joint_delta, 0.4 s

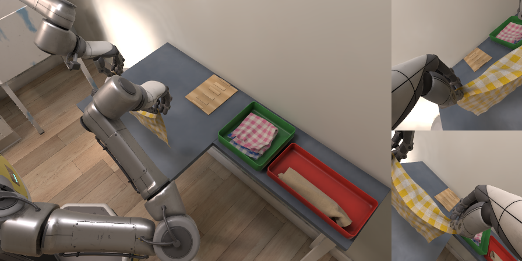R joints 55 59 -27 139 64 -98 60, 552 -189 265, 5 2 -100, 96 28 6, 0, tips 18 48 132, 25 62 135, 6 59 133, -11 57 131. L joints 111 53 -84 112 -103 75 -97, 551 31 265, 3 -1 -100, -100 9 -3, 0, tips 18 -47 132, 24 -62 135, 6 -63 135, -11 -59 131. Torso joints 626. Base. Camera 293 -709 968, 34 45 -83, 73 -68 -7

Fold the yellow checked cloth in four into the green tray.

R468495482508460517496500t501513494i498491496m500498499r500500500 L476484476518455483539500t501486494i499509496m500505498r500500500 B500500500
